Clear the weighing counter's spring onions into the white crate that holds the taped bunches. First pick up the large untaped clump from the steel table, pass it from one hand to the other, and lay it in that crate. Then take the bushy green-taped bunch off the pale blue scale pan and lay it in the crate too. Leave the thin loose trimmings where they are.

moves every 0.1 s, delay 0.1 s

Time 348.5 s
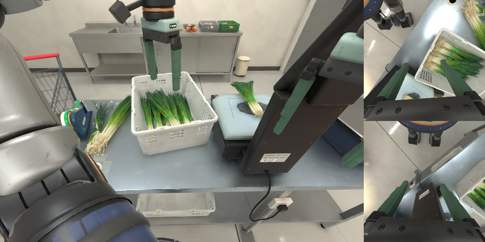C541 R555546282501600500428501570080e586498220 L493548338500600500429500570080e428502308

hold
L496502502501504501500
L490504506503509502500
L482507511506517504500
L473510516508526507500
L468513519510531508500e477523501
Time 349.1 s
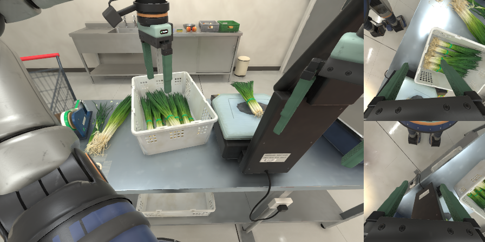C541 R555546282501600500428500570080e586498220 L485551342495600509449490585080e423507310

L466514522511534508500e474519492
L463514523511535509500e471521486
L460515523510536509500e469522480
L458516523507535508500e470517472
L455516524506534508500e472516468
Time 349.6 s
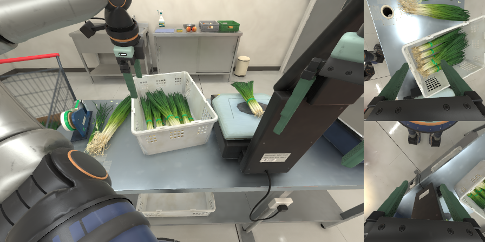C541 R555545282501600500428500570080e586498220 L464559355495595531515470594080e407519301

L453517524505534509500e475518469
L450518526503536509500e479519472
L451518527502536510500
L454518527502536512500
L460517526502536513500
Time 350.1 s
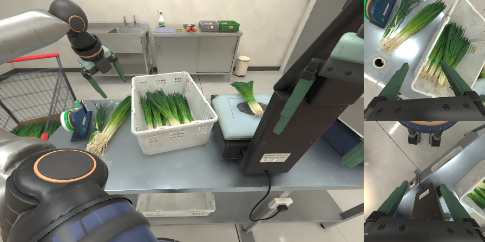C541 R555545282501600500428500570080e586498220 L438569369502592538575474561080e397528288

L466516526502536514500
L470521526502535515500
L472531525501533515500
L473542521501528512500
L478554515501518508500
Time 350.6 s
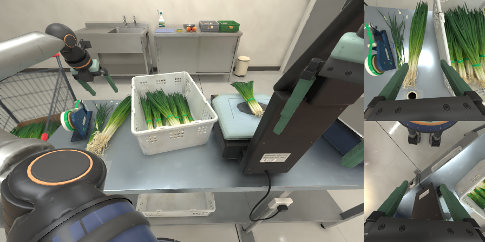C541 R555545282501600500428500570080e586498220 L421584382502592538600496504080e396534292

L483560508501509504500
L487560504
L490551502
L493536501
L496523500
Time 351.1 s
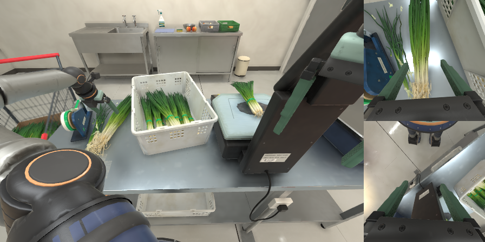C541 R555545282501600500428501570080e586498220 L414613384502592539600500496080e397538295

hold
hold
L499500499
hold
L500500500
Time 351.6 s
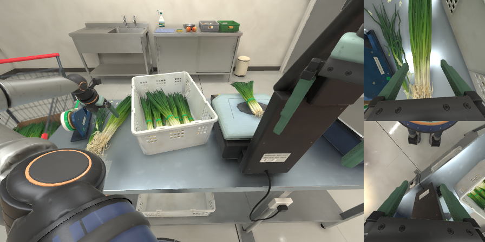C541 R555545282501600500428501570080e586498220 L413615384502592539600500496080e397538295

L500504502
L499513507
L499523512500501500500
L498532516500502500500
L498533515
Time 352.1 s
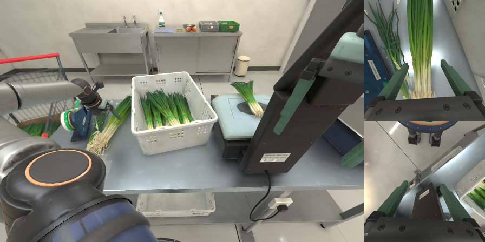C541 R555545282501600500428501570080e586498220 L412625389502592538600500494080e399542301

L499528510501501501500
L499523505
L499520501
L500515500500500500460
L500507500500500500460
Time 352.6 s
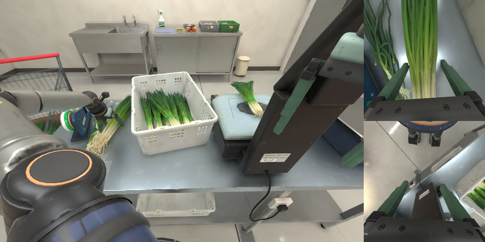C541 R555545282501600500428501570080e586498220 L412637392502592539600501493078e403545308

L500501500500500500460
L502500500500500499490
L501500500500500499490
L501500500500500500490
hold
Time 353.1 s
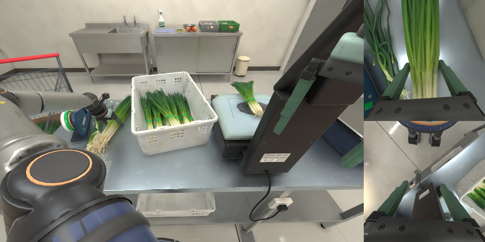C541 R555545282501600500428501570080e586498220 L412637392502592539600501493070e403545308

hold
hold
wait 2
R492506506502505503500 L500490500
R482512513504511507500 L500480500500500499500
R473519519505517512500 L500472499
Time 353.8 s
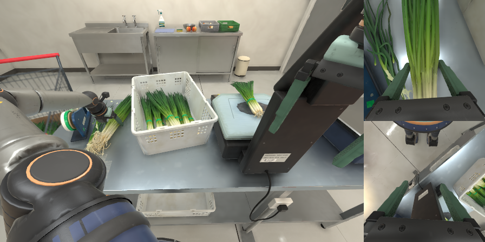C541 R551548285496600503434495575080e586499221 L412633392502592539600500493070e402544306

R466522522506522517500 L501466498500500499500
R465521522505524521500e509510504 L502458497500499499500
R467518520504524524500e512511501 L503451495500498498500
R472514517501524526500 L505444493501498498500
R478510514499523526500 L507441492501498498500e493494483
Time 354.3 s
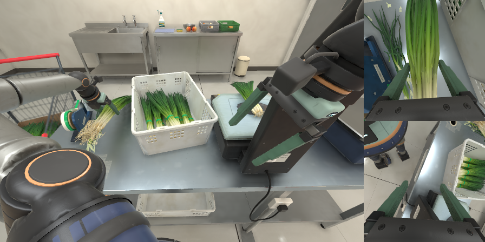C541 R533559296463591519479472594080e592506224 L414609390504592539600498496070e398539298

R483507513498521527500 L506438492501498498500
R487505512497520528500 L506437492501498498500
R491503511496520529500 L507438492501497498500
R494501510495519528500 L510440492501497497500
R496500510495518528500 L518443492502495496500
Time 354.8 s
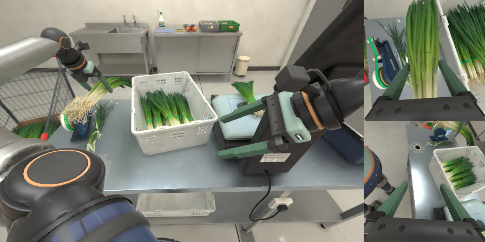C541 R526562303432565535529481594080e603519221 L418575385506591540600494501070e397535293

R497500511495517529500 L528448491502493494500
R500500511495517528500 L542460491502490492500
R501500511494517528500 L553474492503488490500
R500499510494517529500 L558488493504488490500
R500499510495517529500 L560498494504488489500
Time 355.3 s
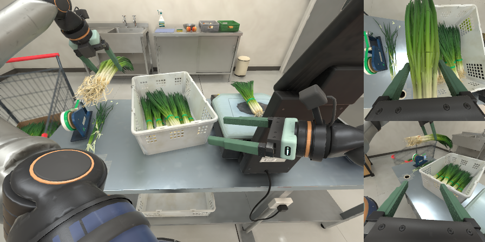C541 R525562309421528555560516578080e612539217 L442557381511588546596478519070e399533298

R500499510495518529500 L563502494503487488500
R501498510494517528500 L561503494503487489500
R501498508494516526500 L557504495503487489500
R502498507495515524500 L553503495503489490500
R502498505494516525500 L551503495503489490500e537546546
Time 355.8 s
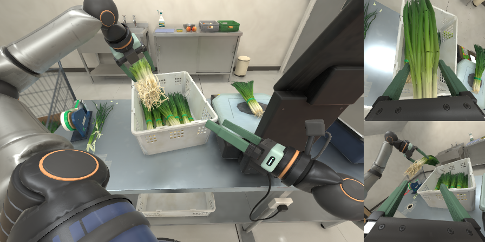C541 R525561313436497577563556554080e613563216 L475559377516583554582458539070e409542315

R504499504493517527500e485552500 L550504496503489491500e548549546
R503499508493516526500 L543501497503490492500e546534534
R501499515493514523500 L532499496503493494500e533516520
R497498519495510515500 L518500497e516506509
R493498521498505506500 L506500499
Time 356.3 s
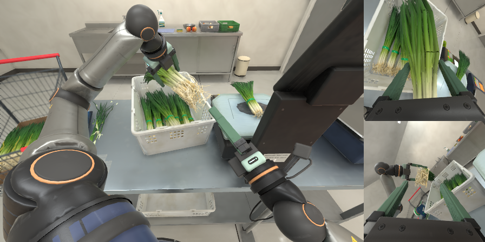C541 R525561320463486592544585531080e602584221 L495561375518578560569447549070e428558330

R494497515
R497498506
hold
R500500500
hold
R498499505
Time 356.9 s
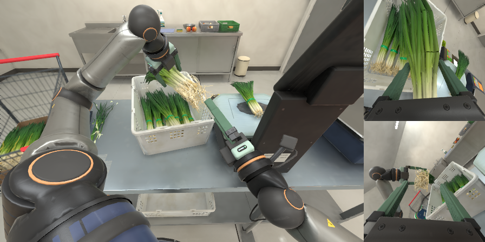C541 R524560324464486592543585530080e600584225 L495561375518578559569447549070e428557330

R494497513
R490496520
R488496524
R487495526
R488495526
